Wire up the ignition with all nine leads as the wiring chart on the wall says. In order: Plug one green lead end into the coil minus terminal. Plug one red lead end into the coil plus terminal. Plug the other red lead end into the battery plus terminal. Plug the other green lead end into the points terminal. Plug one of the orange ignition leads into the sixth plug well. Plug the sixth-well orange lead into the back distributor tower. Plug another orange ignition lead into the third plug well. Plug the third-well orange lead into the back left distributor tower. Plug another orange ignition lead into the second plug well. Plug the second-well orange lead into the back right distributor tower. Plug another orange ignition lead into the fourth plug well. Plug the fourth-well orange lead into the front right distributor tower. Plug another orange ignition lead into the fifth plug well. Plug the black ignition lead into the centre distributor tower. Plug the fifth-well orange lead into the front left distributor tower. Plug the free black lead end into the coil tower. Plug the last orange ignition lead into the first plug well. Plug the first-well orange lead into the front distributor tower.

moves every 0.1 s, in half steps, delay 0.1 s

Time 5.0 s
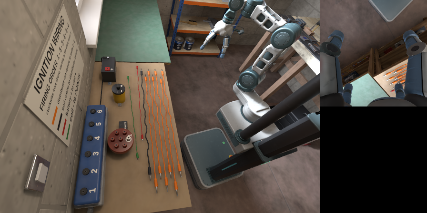C556 R608646470500600500404500470160t500407658i593500658m500593658r407500658e659589421

hold
B500499500
B502499508
B504500516
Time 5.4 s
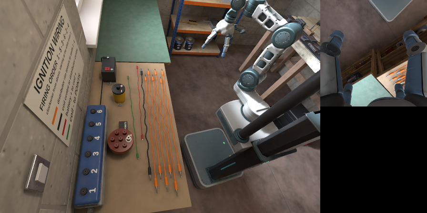C556 R610646471500600500404500472160t500407658i593500658m500593658r407500658e660589421

B506500525
R498500499 B507500532
B509500539
R498500499 B511500545
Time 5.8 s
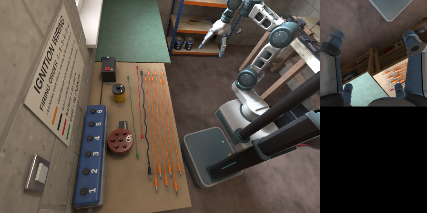C556 R601646468500600500406500465160t500407658i593500658m500593658r407500658e654589422

B513500552
B514500558
B515501565
B516501570
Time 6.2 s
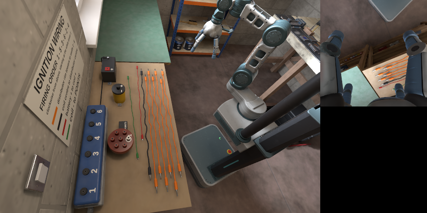C556 R585646461500600500413500451160t500407658i593500658m500593658r407500658e643589423

R498498499 B518501575
B519501578
B520501583
R501500498 B520502586
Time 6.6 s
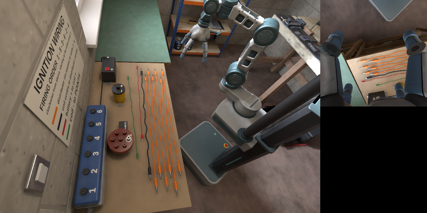C556 R564646446500600500425500434160t500407658i593500658m500593658r407500658e629590422

R501500498 B521502588
B521502589
B522502589
B522502589
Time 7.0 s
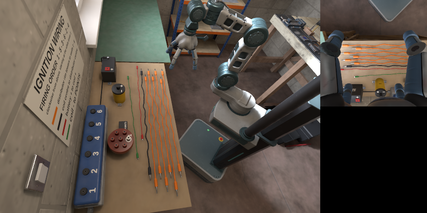C556 R544646422500600500444500417160t500407658i593500658m500593658r407500658e613589415

B521502588
B521502587
B521502584
B520502581
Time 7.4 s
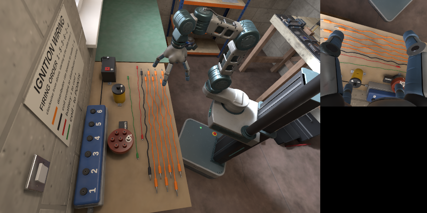C556 R531646395500600500467500406160t500407658i593500658m500593658r407500658e599589406

B519502578
B518502574
B517502568
B516502563
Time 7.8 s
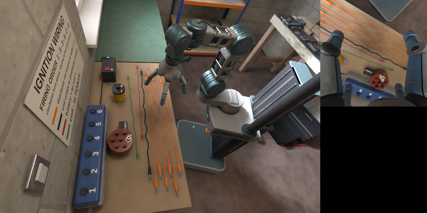C556 R525646368500600500489500401160t500407658i593500658m500593658r407500658e590589394

B514502557
R499500502 B513502551
B512501543
B510501537
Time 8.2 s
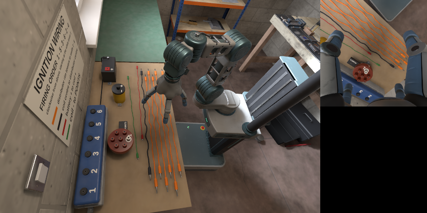C556 R525646348500600500506500400160t500407658i593500658m500593658r407500658e584589385

B508501531
R502500501 B506501525
B504501517
R498500504 B502501510
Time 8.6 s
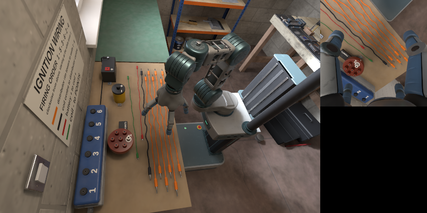C556 R526646337500600500515500401160t500407658i593500658m500593658r407500658e582589380

hold
hold
R489504523t500502500i498500500m500498500r502500500e491500522 B500500500
R476508550t500512500i488500500m500488500r512500500e479500552
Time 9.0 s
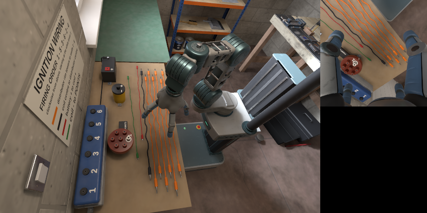C556 R526646337500600500516500401160t500407658i593500658m500593658r407500658e581590382

R465514577500496500500e482500565
R461518590500492500500t500511499i489500499m500489499r511500499
R459522595500480500500t500511499i490500499m500490499r510500499
R453526602500470500500t500512500i489500500m500489500r511500500
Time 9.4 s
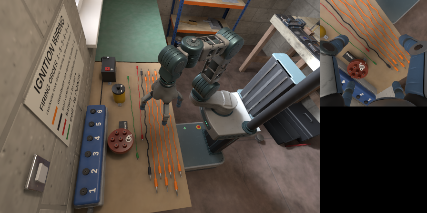C556 R519649352500600500520500402140t500421657i580500658m500580658r420500658e579590393

R451528607499462502500t500513500i488500500m500488500r512500500
R452530605499460502500t500513500i488500500m500488500r512500500
R452532604502460501500t500512500i488500500m500488500r512500500
R451536603502460501500t500512500i488500500m500488500r512500500
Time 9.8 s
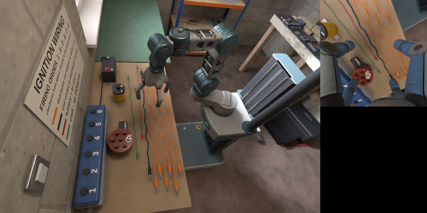C556 R509655374500600499546499411109t500438657i566500657m500566657r434500657e576590400

R451538603502460501500t500512500i488500500m500488500r512500500
R451538603499460502500t500512500i488500500m500488500r512500500
R451542601499462502500t500512500i488500500m500488500r512500500
R450544600501466503500t500512500i488500500m500488500r512500500
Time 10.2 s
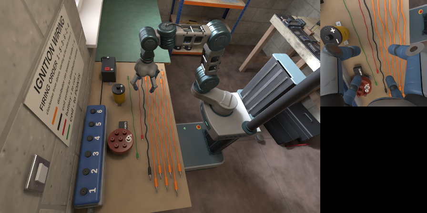C556 R499663396501600499569499428080t500453657i552500658m500552658r448500658e568592407

R451546598502470501500t500512500i488500500m500488500r512500500
R453548597502474501500t500512500i488500500m500488500r512500500
R451554596501484503500t500511500i488500500m500488500r512500500
R452556595t500505500i487500500m500487500r513500500
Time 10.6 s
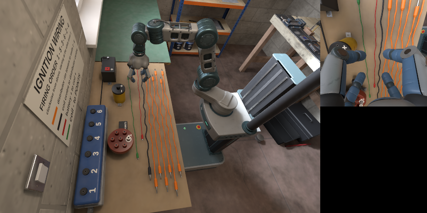C556 R489673416501600500582499443050t500468658i537500658m500537658r463500658e558597415

R453560593t500502499i497500499m500497499r503500499
R453564588t500511496i485500494m500485494r515500494
R455572585t500503499i495500498m500495498r505500498
R457576579t500510496i482500493m500482493r518500493
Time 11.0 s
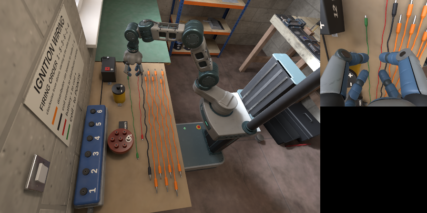C556 R479686435500600500583499444029t500477655i525500655m500525655r475500655e547607423

R462582570t500496502i504500503m500504503r496500503
R468586558t500502500i497500500m500497500r503500500
R478580536502498501500t500494503i508500504m500508504r492500504
R487564518
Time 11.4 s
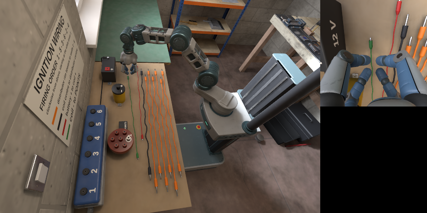C556 R473703450501600499583499444024t500478656i521500655m500521655r479500655e538619430

R494538504
R497516501
hold
hold
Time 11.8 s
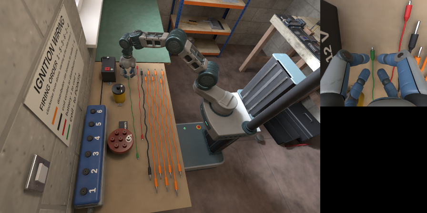C556 R471710451500600500583500445032t500474657i526500657m500526657r474500657e536621431

hold
hold
R499520497t500502499i498500499m500498499r502500499
R497538496497500501500t500508497i488500495m500488495r512500495
R496542498t500503499i495500498m500495498r505500498
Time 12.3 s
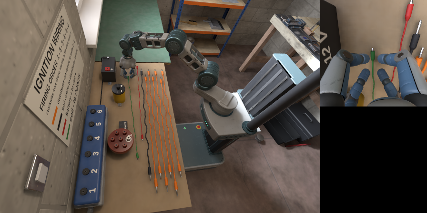C556 R471714451500600500583500445026t500477656i522500656m500522656r478500656e536623431

R499530502t500509496i486500494m500486494r514500494
R500524500t500499501i501500501m500501501r499500501
R501520498t500506497i491500496m500491496r509500496
R500514500t500497501i503500502m500503502r497500502
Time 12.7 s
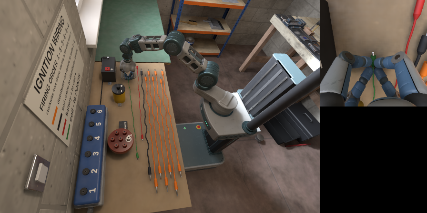C556 R471719451500600499583500445014t500482655i515500653m500515653r485500653e534625432

Rt500499501i501500502m500501502r499500502
R501504498i502500502m500503502r497500502
hold
hold
R500506500
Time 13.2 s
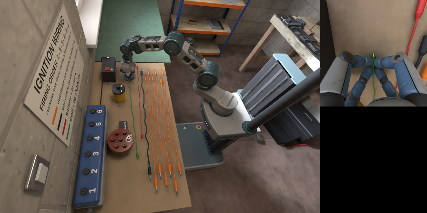C556 R471719451499600499583500445016t500481655i515500653m500516654r484500654e534625432

R500508500
Rt500499501i503500502m500501501r499500501
Rt500498501i504500502m500503501r498500501
Ri505500502r497500501
Rt500497501i505500503m500503501r497500501
Ri505500503m500503501r497500501
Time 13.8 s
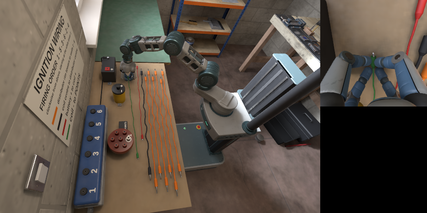C556 R471719451499600499583500445019t500480656i516500654m500519655r481500655e534625432

Rt500498501m500502501
Rt500501500i500500501m500498499r502500499
Ri499500500m500496499r504500499
hold
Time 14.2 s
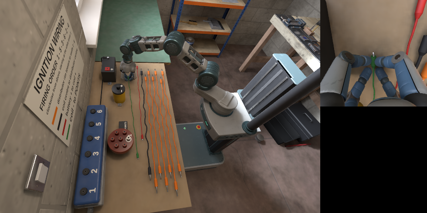C556 R471719451499600499583500445018t500481656i516500654m500518655r482500655e534625432

hold
hold
R501482498502506501500
R504456497503516504500
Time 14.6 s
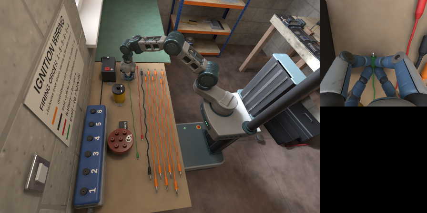C556 R471719451499600500583501444016t500480656i516500655m500515654r485500655e535624431

R516428490507532508500t500502500i498500500m500499500r501500500
R532414484507544512500
R542410473508552515500t500503499
R549414468507554517500t500503499i497500499m500499500r502500500e583420467
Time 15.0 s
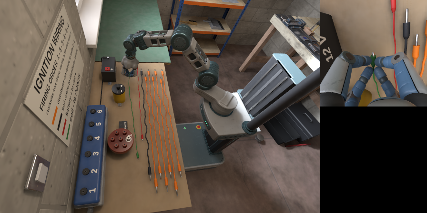C556 R476702448491599506563510423015t500481656i516500655m500514654r485500655e546609426

R550420462507554517500e586430464
R551424458507554519500m500499500
R547434454504554520500t500503499i496500499m500499500
R540442448501554521500
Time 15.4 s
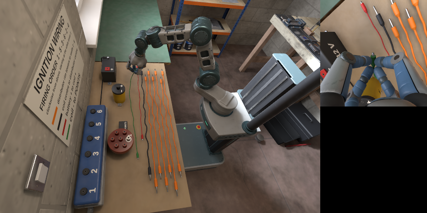C556 R486687439481597516527521406013t500482656i516500655m500514654r487500655e564596418

R534450448500554522500m500499500
R530458446499552524500t500503499r501500499
R523468442499552526500i496500498
R516478443497552525500m500499500
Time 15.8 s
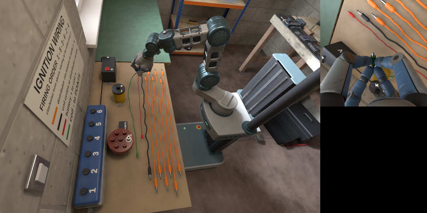C556 R492678429471593525486521403012t500482656i515500656m500513655r488500654e577591411

R510486443496550527500
R501494443495550529500
R495502442494548531500
R488510441492548531500
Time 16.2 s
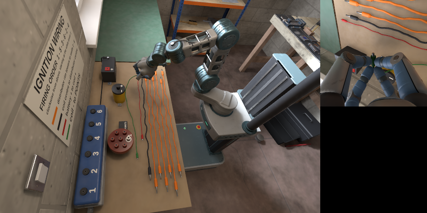C556 R493676417463587533450511414012t500482656i515500656m500513655r488500654e580590404

R481518442491548533500
R476524444491546533500
R468532447490544535500
R463538449489544537500
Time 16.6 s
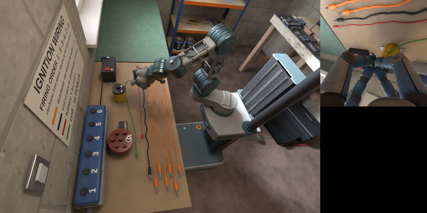C556 R488680406455579541424491435012t500482656i515500656m500513655r488500654e573591394

R458542453486542538500
R455544454485540540500
R457542464485538540500
R460538472484536539500
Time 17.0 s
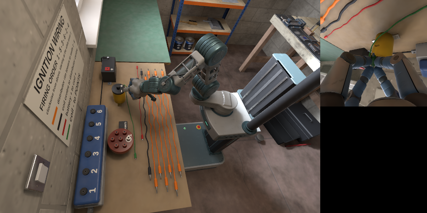C556 R478689397448570548415463462012t500482656i515500656m500513655r488500654e559595379

R470528483487528532500
R481518493491520524500
R493508497494510513500
R500504500497504505500
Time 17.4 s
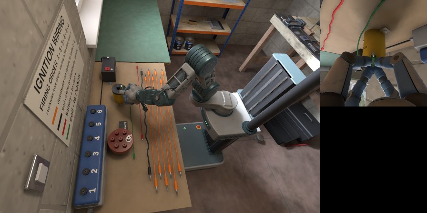C556 R474693395444565552418446478012t500482656i515500655m500513655r488500654e553600372

hold
R500500500
hold
R496496503
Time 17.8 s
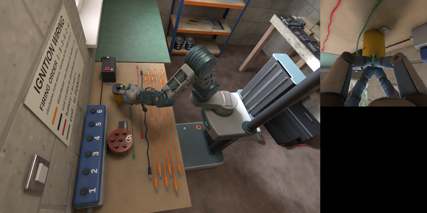C556 R474693395443564552419446478012t500482656i515500655m500513655r488500654e553600372

R489488508
R485486513
R485492513
R489498508
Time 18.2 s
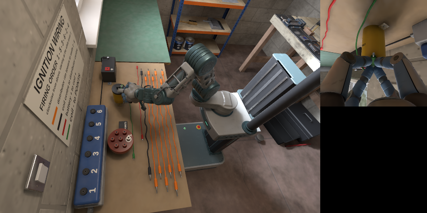C556 R471691397443564552419446478012t500482656i515500655m500513655r488500654e553600374

hold
hold
hold
Rm500506502r493500503
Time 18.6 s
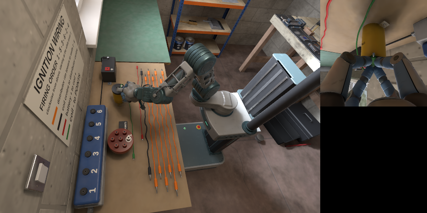C556 R471691397443564552419446478012t500482656i515500655m500513655r488500654e552600374

hold
Rr493500503
Rm500505501r495500501
Rm500505501r496500501
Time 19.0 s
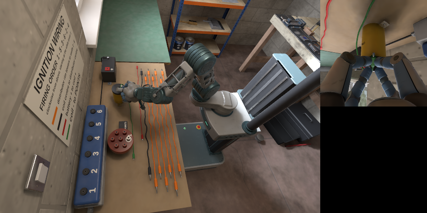C556 R471691397443564552419446478018t500482656i515500655m500519657r480500657e552600374

hold
hold
hold
hold
R496504503
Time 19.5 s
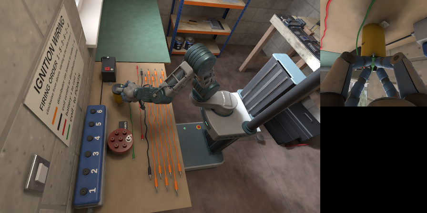C556 R471691397443564552419446478022t500482656i515500655m500522657r478500657e552600374

R493510505
R491512509
R488512512
R486512515i498500500
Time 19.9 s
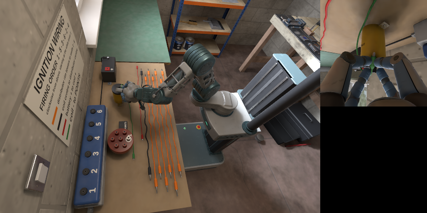C556 R470693397443564551419446478022t500481656i514500655m500522657r478500657e551601374

R483510516
hold
R489504514
R492504512
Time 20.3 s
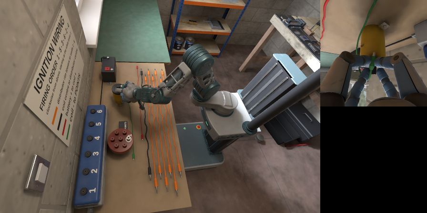C556 R470693397444565551419446478024t500480657i515500655m500522657r478500657e550601374

R495502511
R496502509
hold
R494504508
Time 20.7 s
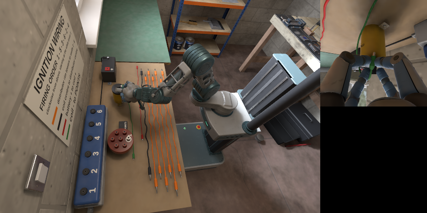C556 R470693398443565551419446478024t500480657i515500655m500522657r478500657e551601374

hold
hold
Rt500508501i495500500m500495500r505500500
hold
Rt500507500m500495500r505500500
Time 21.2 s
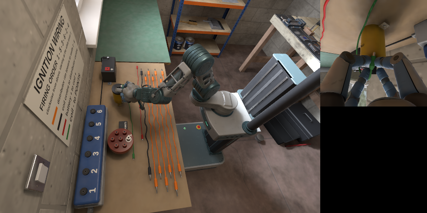C556 R470693397444565551419446478021t500480659i515500656m500520657r480500658e551601374

Ri495500500m500495500r505500500
Rm500495500r505500500
Rm500495500r505500500
hold
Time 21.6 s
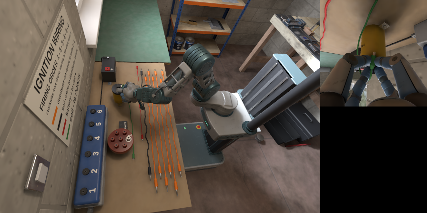C556 R470693397444565551419446478015t500480660i515500658m500514658r484500658e551601374

hold
hold
R497492505
R503476499
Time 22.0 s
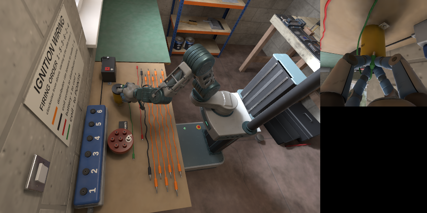C556 R470693397444565551419446478013t500480660i515500658m500512658r485500659e551600374

R491456500501500503500
R478448500503500504500t500506498i493500497m500497500r508500498
R460464505505500504500t500506499i492500497m500496499r507500498
R454488504506500505500m500495499r507500498
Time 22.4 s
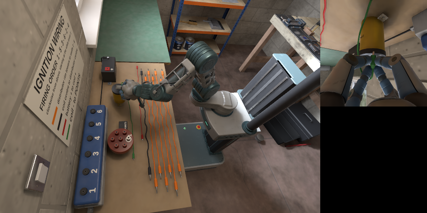C556 R467684397443563552419445478012t500481660i516500659m500512658r486500659e553599375

R468500502t500507499m500494499r509500496
R487500498t500507499i491500496r511500495
Rt500507499m500493497r512500494
R501500503
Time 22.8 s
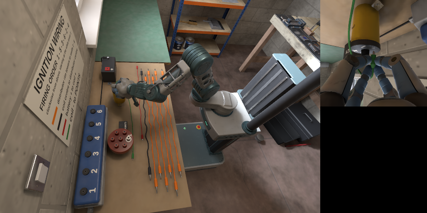C556 R462684398442561553420444477010t500481662i516500659m500511659r487500659e550601374

hold
R502500501503498499500
R504500497504494495500
R503502495505494494500
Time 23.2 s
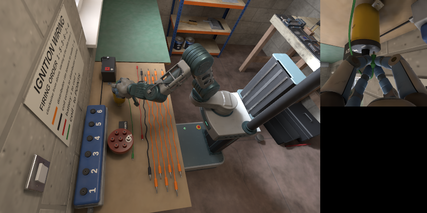C556 R462684398441561553420445475010t500482663i516500659m500511659r487500659e550600374

R501506498
R501510498
R500512500
R500510500
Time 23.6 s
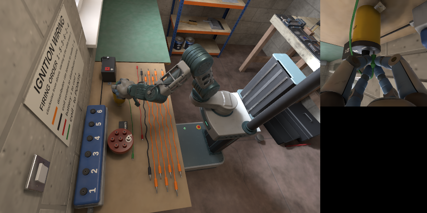C556 R463685397442561553420447473010t500482663i516500659m500511659r487500659e550601373

R500510500
Rm500498498r504500498
Rm500499498r507500496
Rm500499498r509500495
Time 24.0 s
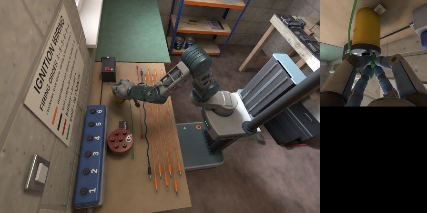C556 R463686397442561553420447473011t500482663i516500659m500512659r487500659e549601373

Ri491500497m500497498r511500495
Rm500494497r512500494
R499506502m500492497
R499510502
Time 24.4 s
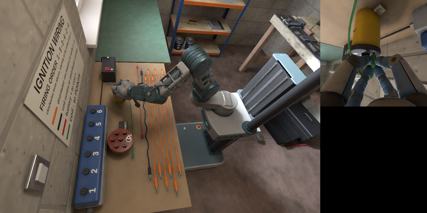C556 R463686397442561553420447473011t500482663i516500660m500512658r487500659e549601373

R497514501
R496516503
R498518504499500497500m500497498r506500497
R499522502m500495498r509500496
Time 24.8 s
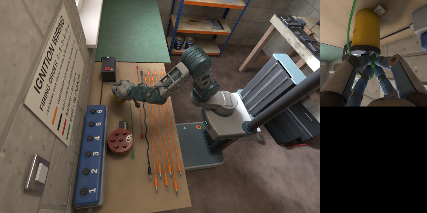C556 R463687397441561553420447473010t500482663i516500660m500511658r487500659e549602373

R497524501m500493497r512500494
R496522503m500491496
R496526503i493500497m500490495
Rm500488494
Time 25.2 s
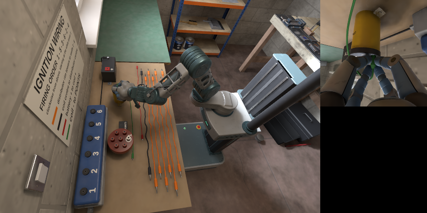C556 R463688397441561553420447473010t500482663i515500660m500511658r487500659e548603372

hold
hold
R499514502t500498494i504500498m500509499r493500498
R499504502t500488494i513500497m500518498r484500497
R502500501t500488493i514500497m500520498r483500497
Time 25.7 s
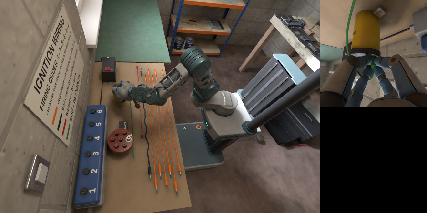C556 R463689397442561553420447473015t500481660i517500658m500514657r485500658e548603372

Rt500490496m500511500r485500499
R502498501i503500500m500502500r492500500
R501498498t500498500i499500501m500498501r496500501
R513484486t500499501
